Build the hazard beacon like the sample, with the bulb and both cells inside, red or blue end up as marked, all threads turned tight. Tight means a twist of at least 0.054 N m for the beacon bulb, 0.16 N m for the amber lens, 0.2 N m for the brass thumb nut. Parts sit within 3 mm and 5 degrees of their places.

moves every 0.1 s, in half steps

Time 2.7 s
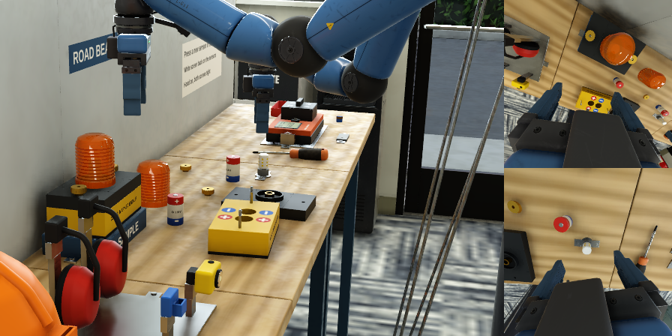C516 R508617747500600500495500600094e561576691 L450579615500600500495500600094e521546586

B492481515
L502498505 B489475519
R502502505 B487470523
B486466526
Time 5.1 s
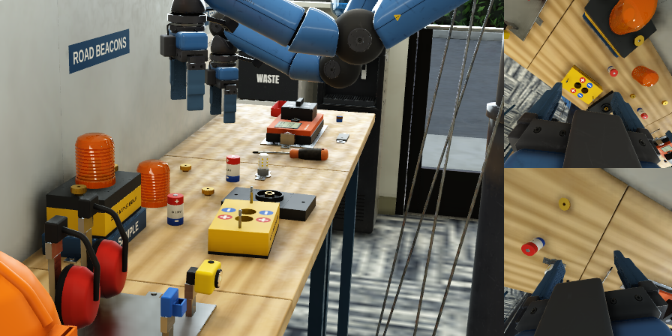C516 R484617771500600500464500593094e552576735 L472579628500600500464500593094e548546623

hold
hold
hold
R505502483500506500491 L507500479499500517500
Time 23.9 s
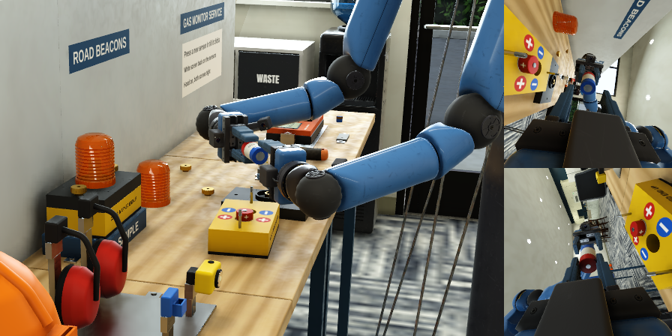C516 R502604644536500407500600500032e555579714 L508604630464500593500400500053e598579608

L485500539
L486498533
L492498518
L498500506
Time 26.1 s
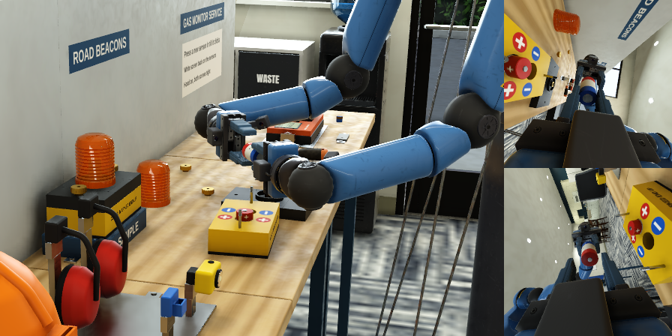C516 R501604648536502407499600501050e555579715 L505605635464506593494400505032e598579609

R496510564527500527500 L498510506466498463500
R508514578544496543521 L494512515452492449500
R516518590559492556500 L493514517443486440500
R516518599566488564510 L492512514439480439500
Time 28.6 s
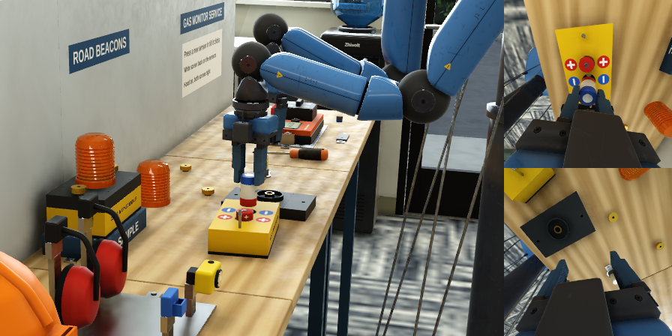C516 R506612705492600498416494554081e584583720 L501620640500600500409500541032e579572626

L497518501
L497518501
L500514500
L502516501
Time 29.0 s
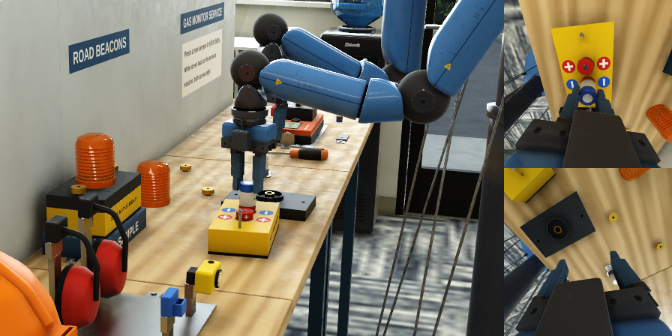C516 R506612705492600498416494554081e584583720 L501624640500600500409500541032e579572626

L502522501
L500528500
L500534500
L500532500
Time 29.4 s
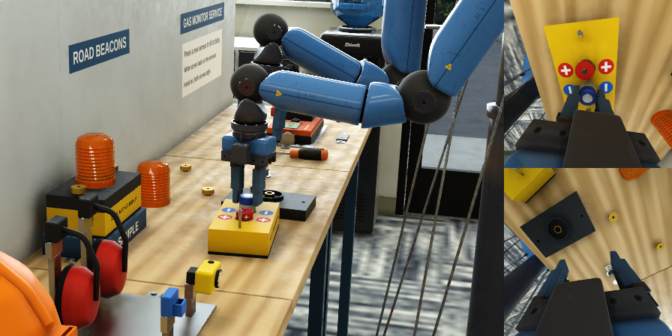C516 R506612705492600498416494554081e584583720 L501631640501600500409500541032e579572626

L500528500
L500516500
hold
hold
L502500501500500500511
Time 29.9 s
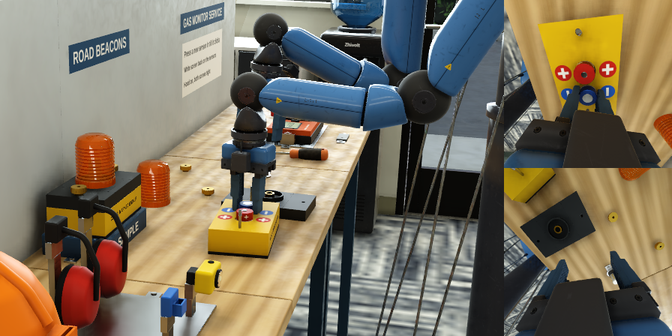C516 R506612705492600498416494554081e584583720 L501634640500600500409500541032e579572626

hold
hold
hold
hold
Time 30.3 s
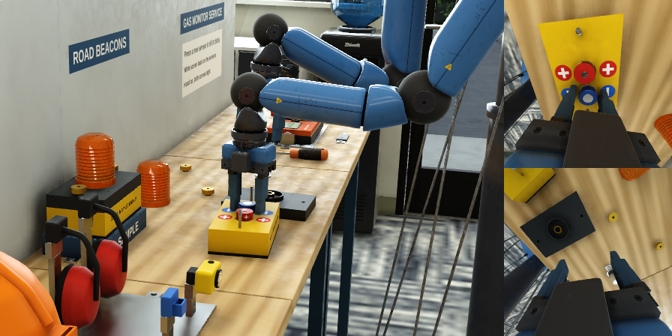C516 R506612705492600498416494554081e584583720 L501634641500600500409500541043e580573626

hold
L501488498
L499470497
R503506493500496500500 L502454494
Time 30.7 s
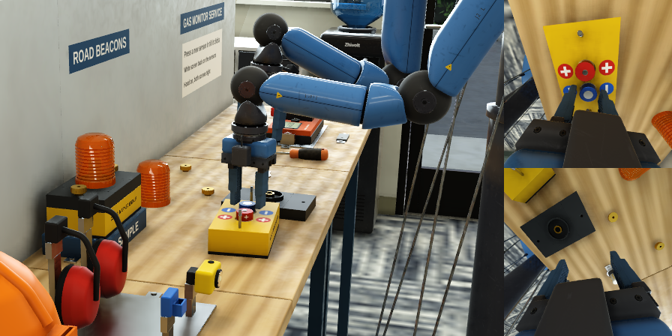C516 R506612704492600498416494554081e584583720 L501630640500600500409500541043e580573626

R507516479501492498500 L512446488
R512532462502484496500 L531456470
R518548443502476494500 L551478443
R523556432503474493500 L568494423
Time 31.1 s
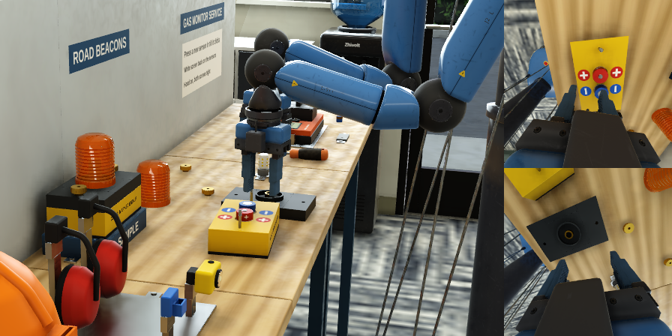C516 R509621695496600499409497541081e585583720 L509622631500600500409500541043e586576623

R521556431503474493500 L576496415
R517546442501478494500 L579496414
R513534460500484496500 L579496414
R507518479498490499500 L578496416
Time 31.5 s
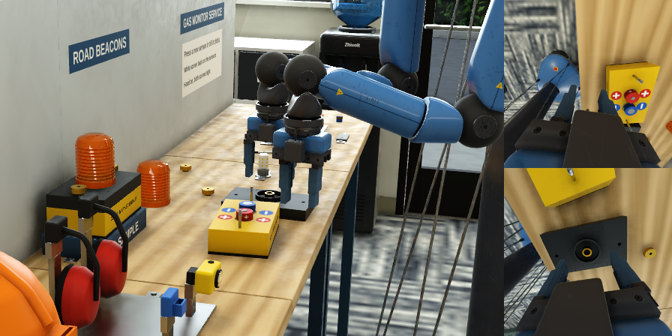C516 R513630683500600501404500527081e583583720 L526621612500600501409499541043e602581618

R503506493 L578496416
R503500499500500500500 L579496414
L579496414
L575496417
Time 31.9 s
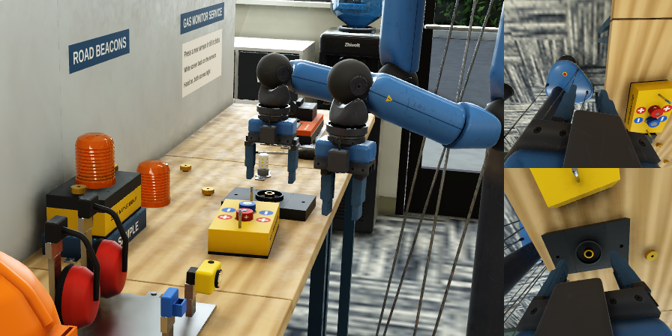C516 R513630683500600500404500526081e583583720 L542620596500600501409499541043e616583617

R498500499 L569496421
L558498436
L541498457
L523500473
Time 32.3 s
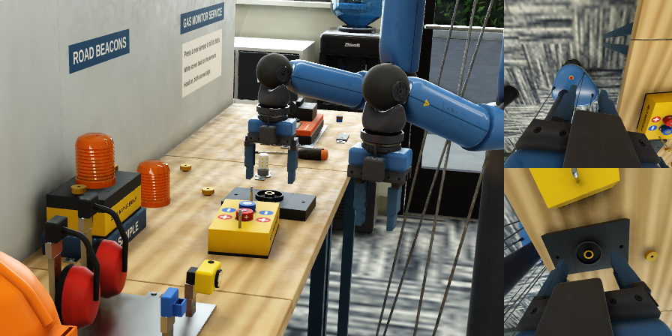C516 R513631683500600500404500526081e583583720 L555619581500600501409500541043e621583619

L507500488
hold
hold
R500512500500500500497
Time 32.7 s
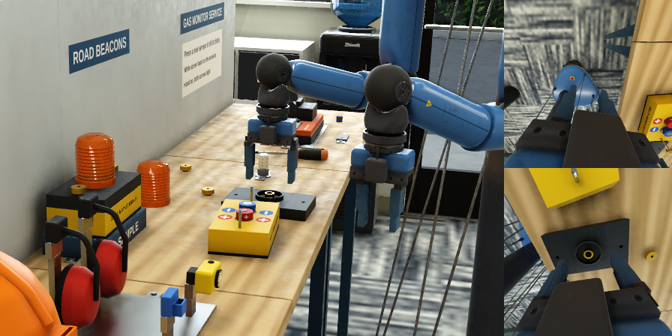C516 R513631683500600500404500526081e583583720 L555619580500600500409500541043e621583619

R501526503
R501532503
R500534500
R500530500
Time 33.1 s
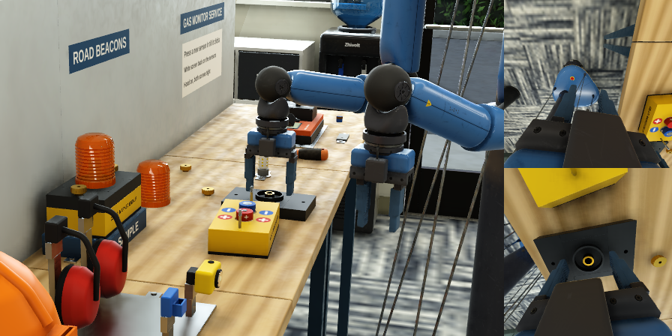C516 R513637683500600500404500526078e583583720 L555619580500600500409500541043e621583619

R502524501
hold
R500502500
hold
R500500500500500500475
hold
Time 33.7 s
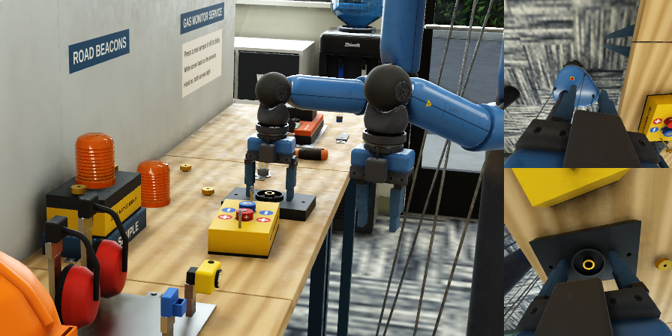C516 R513641683500600500404500526078e584583720 L555619580500600500409500541043e621583619

hold
hold
hold
hold
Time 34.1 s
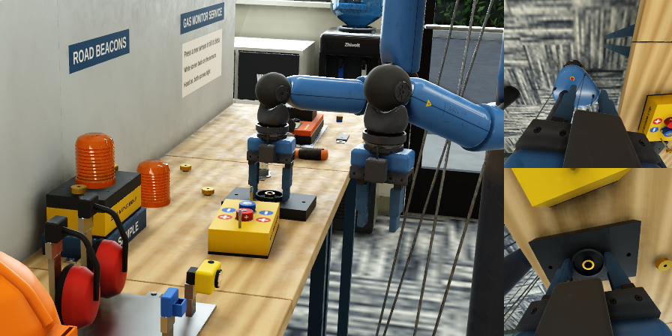C516 R513641683500600500404500526060e584583720 L555619580500600500409500541043e621583619

hold
R500498500500500500492
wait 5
R499498502
hold
hold
hold
R500478500
R501454498
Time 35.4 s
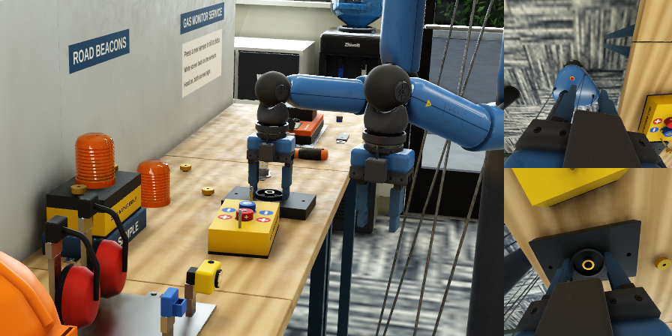C516 R513639683500600500404500526060e584583720 L555619580500600500409500541043e621583619

R501428498
R500408496500504500500
R492410479497518503500
R481424459496536505500
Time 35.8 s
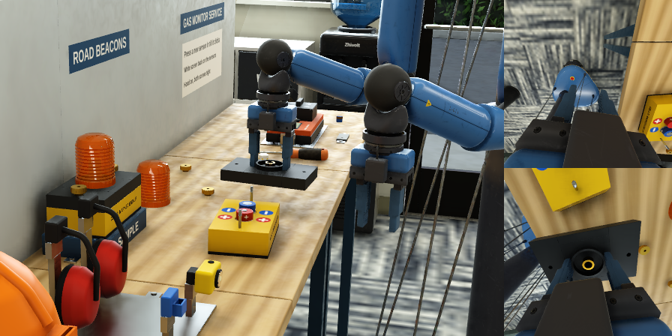C516 R512623682499600500404499530060e581583719 L555619580500600500409500541043e621583619

R470448434497556503500
R461470413496574500500
R458480401496584500500
R457482398496588498500
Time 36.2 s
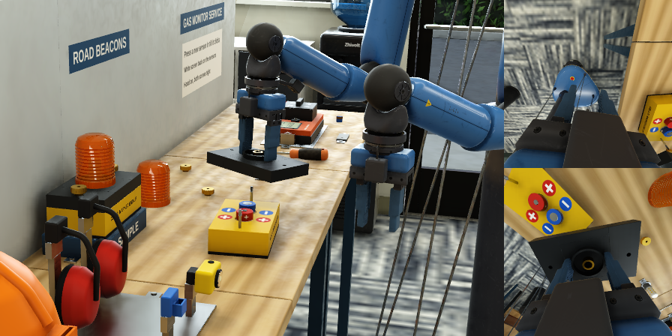C516 R505614667497600498429499570060e567581709 L555619580500600500409500541043e621583619

R458480401497588497500
R461480405498584495500
R466482418500574496500
R472488433502560496500
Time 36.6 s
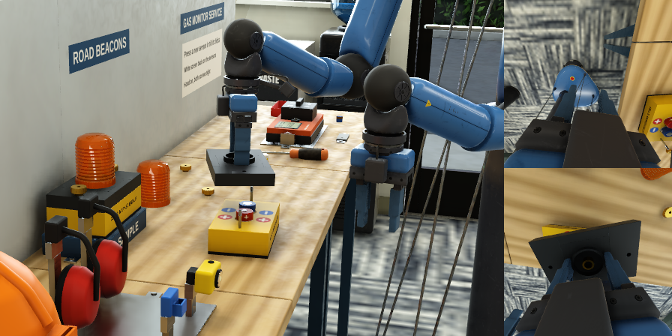C516 R496610645499600499486501599060e553574694 L555619580500600500409500541043e621583619

R482508455501540498500
R490526474500524500500
R496532489499512502500
R500530500
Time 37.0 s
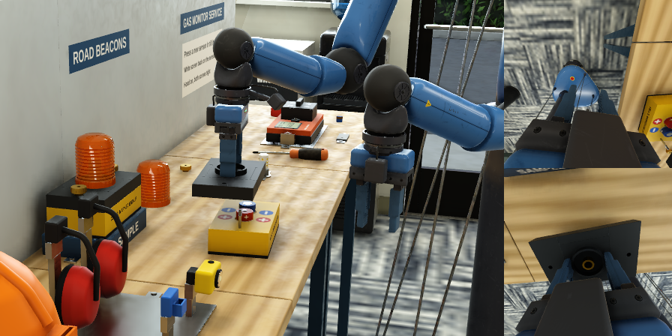C516 R492614636500600500514500599060e550572689 L555619580500600500409500541043e621583619

R501518503
hold
R500498500
hold
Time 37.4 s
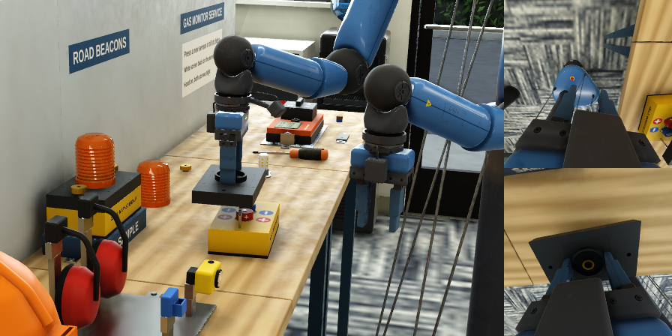C516 R493616636500600500514500599060e550572690 L555619580500600500409500541043e621583619

hold
hold
R516500498
R531502498
R536504498
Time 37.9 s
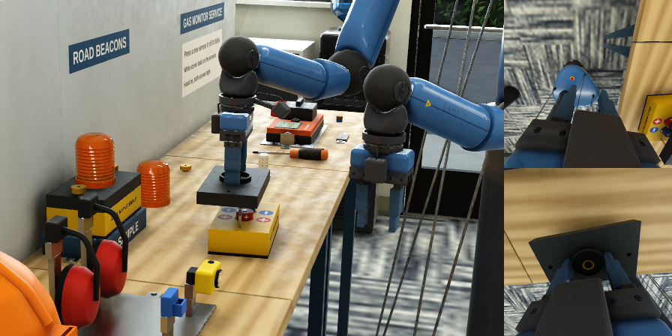C516 R496617636499600500514500599060e552573691 L555619580500600500409500541043e621583619

R532506496 L502498501
R520510498
R507510499
R501510498
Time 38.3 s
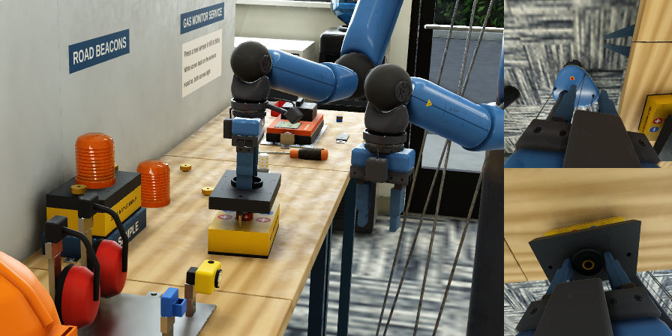C516 R500619635500600500514500599060e555574692 L555619580500600500409500541043e621583619

R500510500
hold
hold
hold
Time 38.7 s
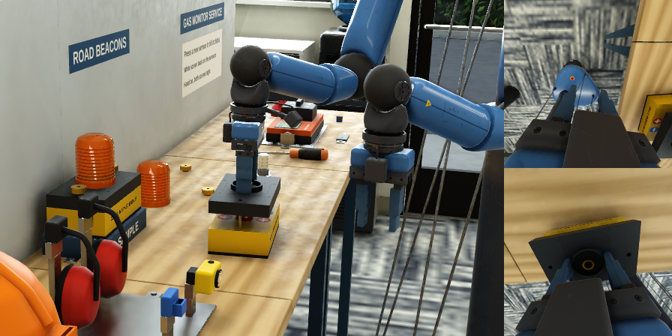C516 R500621635500600500514500599060e555575692 L555619580500600500409500541043e621583619

R500514500
R500528500
R500532500
R500528500
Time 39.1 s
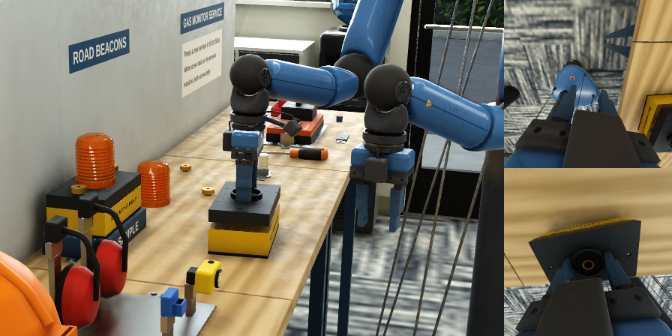C516 R500625635500600500514500599060e556575692 L555619580500600500409500541043e621583619

R502516501
hold
hold
hold
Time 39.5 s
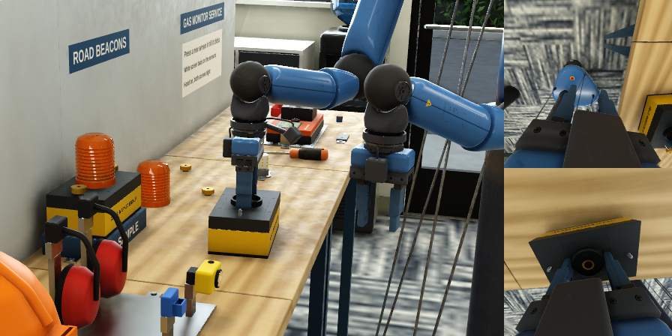C516 R500628635500600500514500599060e556575693 L555619580500600500409500541043e621583619

R500500500500498500511
hold
hold
hold
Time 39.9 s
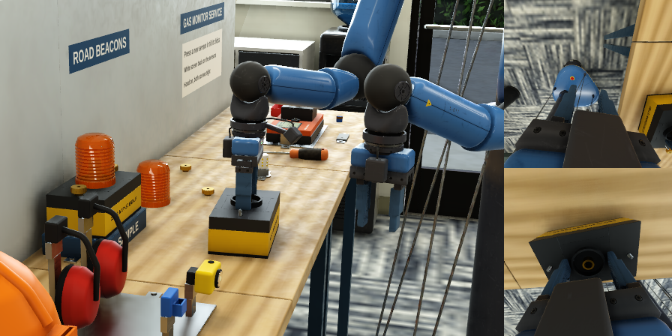C516 R500628635500600500513500599071e556575693 L555619580500600500409500541043e621583619

R500488500
R500468500
R499456508
R494460524501502498500
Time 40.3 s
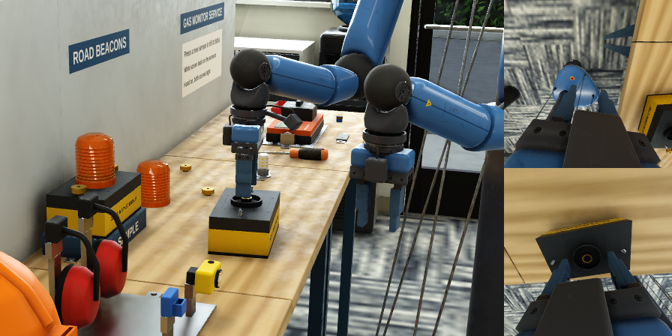C516 R500621637500600500513500599071e556575693 L555619580500600500409500541043e621583619

R484476547501502498494
R473498578500502500500
R468512599500504500488
R466518609500504500500
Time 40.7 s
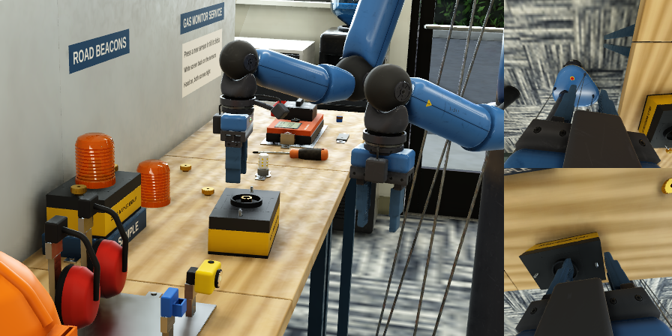C516 R495620651500600500515500599060e557577700 L555619580500600500409500541043e621583619

R465518611500504500494
R465518611
R462518612502504501496
R462516612502504501500
